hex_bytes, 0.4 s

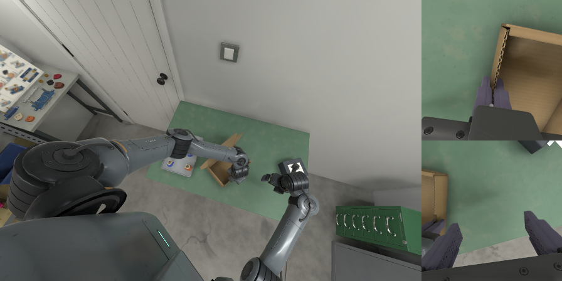R 312 800 101, -3 100 9, 88 7 -47, 94. L 138 939 155, 0 100 0, -64 0 77, 7. Base. Camera 985, 0 92 39, 100 0 0

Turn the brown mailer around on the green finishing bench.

8008008008008008000008FA8948057FE807BA8FFF800800800
